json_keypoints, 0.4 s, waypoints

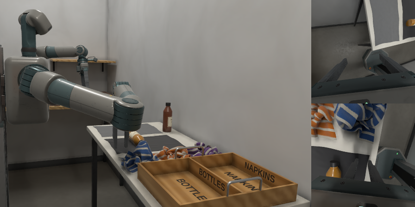R 426 -231 34, 0 0 -100, -100 3 0, 38. L 394 457 210, 6 -27 -96, -5 -96 27, 128. Base. Camera 32 -1506 445, 40 90 -16, 92 -40 4
{"right": {"points": [426.0, -231.3, 153.8, 455.5, -232.3, 33.9, 397.2, -230.4, 33.7]}, "left": {"points": [386.6, 489.6, 325.6, 390.4, 385.5, 230.6, 397.7, 527.8, 190.4]}, "base": [0.0, 0.0, 0.000]}

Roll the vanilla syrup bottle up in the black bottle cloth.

{"right": {"points": [426.1, -231.4, 153.8, 455.6, -232.5, 33.9, 397.3, -230.5, 33.7]}, "left": {"points": [419.2, 418.7, 252.6, 392.0, 300.1, 181.3, 447.9, 419.8, 114.6]}, "base": [0.1, -0.1, 0.001]}
